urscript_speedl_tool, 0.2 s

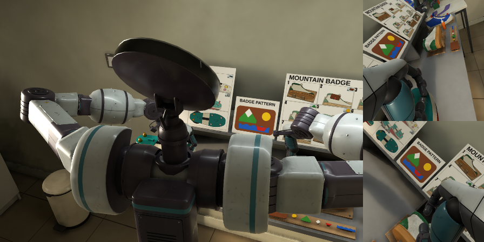R 331 925 1094, 1 100 1, 7 -1 100, 9, tips 24 38 133, 26 79 135, 8 55 93. L -92 1005 1267, 0 100 -1, -100 0 -10, 1, tips 17 -42 134, 34 -71 136, 9 -56 86. Base. Camera 1216, -6 56 83, 99 10 0

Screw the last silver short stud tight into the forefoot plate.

speedl(in_tool([0.000, 0.000, 0.000, 0.00, 0.00, 0.00]), a=5) # right
rq_move(235) # right
set_thumb([0.000, 0.000, 0.000]) # right
set_index([0.000, 0.000, 0.000]) # right
set_middle([0.000, 0.000, 0.000]) # right
speedl(in_tool([0.000, 0.000, 0.000, 0.00, 0.00, 0.00]), a=5) # left
rq_move(255) # left
set_thumb([-0.005, -0.003, 0.000]) # left
set_index([0.005, 0.002, 0.000]) # left
set_middle([0.000, 0.000, 0.000]) # left
set_base([0.000, 0.000, 0.00])
